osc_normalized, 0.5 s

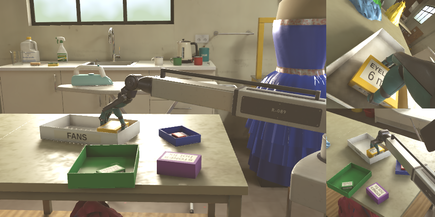R 898 316 50, 0 0 -100, 88 47 0, 86, tips 15 -7 122, 21 95 121, 4 93 123, -13 93 120, -28 97 101. Camera -355 1129 474, 73 -65 -23, -67 -75 -1

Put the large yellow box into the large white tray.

[-0.003, 0.002, -0.032, 0.000, 0.000, 0.000, -0.51, 0.008, 0.001, 0.001, 0.000, 0.000, 0.000, 0.000, 0.000, 0.000, 0.000, 0.000, 0.000, 0.000, -0.007, 0.004]
